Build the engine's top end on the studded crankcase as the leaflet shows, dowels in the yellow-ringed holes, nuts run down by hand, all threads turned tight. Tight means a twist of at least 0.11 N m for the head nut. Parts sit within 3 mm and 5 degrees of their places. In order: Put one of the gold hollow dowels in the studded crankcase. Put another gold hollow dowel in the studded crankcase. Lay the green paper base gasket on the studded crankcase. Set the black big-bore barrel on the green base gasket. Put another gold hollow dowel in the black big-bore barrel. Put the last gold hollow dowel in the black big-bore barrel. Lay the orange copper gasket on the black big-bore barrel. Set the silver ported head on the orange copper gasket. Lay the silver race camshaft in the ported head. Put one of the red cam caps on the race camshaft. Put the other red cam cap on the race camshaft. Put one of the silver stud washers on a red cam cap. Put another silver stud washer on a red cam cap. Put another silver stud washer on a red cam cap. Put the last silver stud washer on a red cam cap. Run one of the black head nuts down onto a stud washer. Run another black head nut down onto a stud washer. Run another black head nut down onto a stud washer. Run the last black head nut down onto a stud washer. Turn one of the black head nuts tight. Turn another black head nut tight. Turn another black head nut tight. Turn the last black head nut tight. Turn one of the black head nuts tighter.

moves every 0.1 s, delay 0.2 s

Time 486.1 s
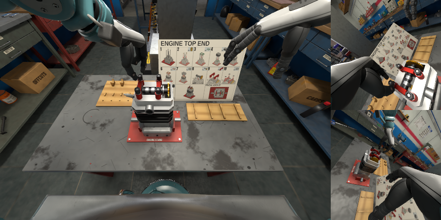C555 R556546312500600500413500550096t516488623i521605624m504606626e629527261 L482556319501600500454500411012t516472624i515434625m507457574e399508280 E500555

L500500500
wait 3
Lt499496500i500504500
hold
Lt500496500i501504500
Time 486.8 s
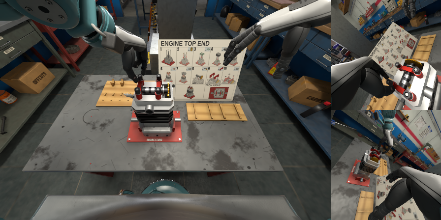C555 R556546312500600500413500550096t516488623i521605624m504606626e629527261 L482558319501600500454500411012t516472624i515434625m507457574e399509281 E500555

Lt500496500i500505500
Lt500496500i500504500
Li500505500
Lt500496500i500499500
